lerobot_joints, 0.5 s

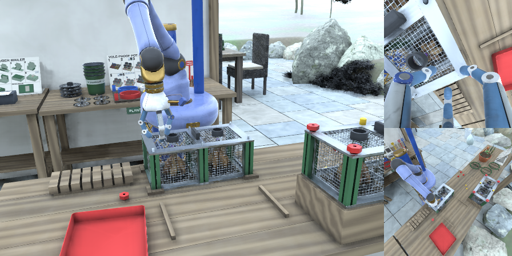R joints 55 33 44 110 -27 50 61, 461 -145 191, -2 4 -100, 52 -86 -4, 53, tips 0 -34 147, 30 18 147, -30 17 147. Torso joints 582. Base. Camera 1535 -316 584, -91 24 -33, 27 96 -3
{"j1.pos": 55.2, "j2.pos": 33.3, "j3.pos": 43.8, "j4.pos": 109.6, "j5.pos": -27.3, "j6.pos": 50.1, "j7.pos": 61.5, "grip.pos": 37, "thumb_x.pos": 0.0, "thumb_y.pos": -34.3, "thumb_z.pos": 146.8, "index_x.pos": 29.9, "index_y.pos": 17.6, "index_z.pos": 146.7, "middle_x.pos": -29.6, "middle_y.pos": 17.2, "middle_z.pos": 146.5, "t1.pos": 582.2, "forward.pos": 0.0, "left.pos": 0.0, "turn_left.pos": 0.0}

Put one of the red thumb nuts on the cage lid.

{"j1.pos": 61.1, "j2.pos": 53.2, "j3.pos": 48.3, "j4.pos": 90.7, "j5.pos": -44.8, "j6.pos": 58.0, "j7.pos": 6.8, "grip.pos": 37, "thumb_x.pos": 0.0, "thumb_y.pos": -34.4, "thumb_z.pos": 146.8, "index_x.pos": 29.5, "index_y.pos": 17.4, "index_z.pos": 146.6, "middle_x.pos": -29.2, "middle_y.pos": 17.0, "middle_z.pos": 146.4, "t1.pos": 582.8, "forward.pos": 0.0, "left.pos": 0.0, "turn_left.pos": 0.0}
